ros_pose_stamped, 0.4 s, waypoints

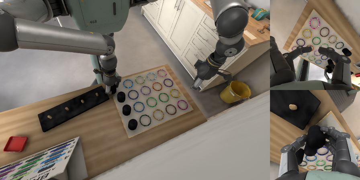R 403 -60 71, -1 0 -100, -76 65 0, 45, tips 0 -30 144, 23 24 146, 0 32 147, -23 24 146. L 615 303 230, 1 -1 -100, 56 -83 1, 16, tips 0 18 129, 23 -103 129, 0 -16 130, -23 -103 129. Base. Camera 780 -141 713, -42 28 -86, 40 91 9
right_pose: {position: {x: 0.4025, y: -0.0604, z: 0.0712}, orientation: {x: 0.417, y: -0.909, z: -0.001, w: 0.003}}
right_gripper: {position: 0.0445}
right_thumb: {thumb_x: 0.0000, thumb_y: -0.0298, thumb_z: 0.1443}
right_index: {index_x: 0.0230, index_y: 0.0238, index_z: 0.1456}
right_middle: {middle_x: 0.0000, middle_y: 0.0324, middle_z: 0.1473}
right_ring: {ring_x: -0.0230, ring_y: 0.0239, ring_z: 0.1458}
left_pose: {position: {x: 0.6151, y: 0.3026, z: 0.2297}, orientation: {x: 0.956, y: 0.293, z: 0.003, w: 0.005}}
left_gripper: {position: 0.0158}
left_thumb: {thumb_x: 0.0000, thumb_y: 0.0178, thumb_z: 0.1287}
left_index: {index_x: 0.0230, index_y: -0.1029, index_z: 0.1287}
left_middle: {middle_x: 0.0000, middle_y: -0.0157, middle_z: 0.1304}
left_ring: {ring_x: -0.0230, ring_y: -0.1029, ring_z: 0.1287}
base: {forward: 0.0000, left: 0.0000, turn_left: 0.000}

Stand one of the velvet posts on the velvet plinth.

right_pose: {position: {x: 0.4093, y: -0.1578, z: 0.0968}, orientation: {x: 0.531, y: -0.848, z: 0.000, w: 0.005}}
right_gripper: {position: 0.0309}
right_thumb: {thumb_x: 0.0000, thumb_y: -0.0182, thumb_z: 0.1415}
right_index: {index_x: 0.0230, index_y: 0.0213, index_z: 0.1449}
right_middle: {middle_x: 0.0000, middle_y: 0.0180, middle_z: 0.1447}
right_ring: {ring_x: -0.0230, ring_y: 0.0211, ring_z: 0.1450}
left_pose: {position: {x: 0.6151, y: 0.3017, z: 0.2300}, orientation: {x: 0.958, y: 0.288, z: 0.002, w: 0.005}}
left_gripper: {position: 0.0157}
left_thumb: {thumb_x: 0.0000, thumb_y: 0.0175, thumb_z: 0.1286}
left_index: {index_x: 0.0230, index_y: -0.1036, index_z: 0.1291}
left_middle: {middle_x: 0.0000, middle_y: -0.0159, middle_z: 0.1306}
left_ring: {ring_x: -0.0230, ring_y: -0.1036, ring_z: 0.1291}
base: {forward: -0.0001, left: 0.0002, turn_left: 0.000}
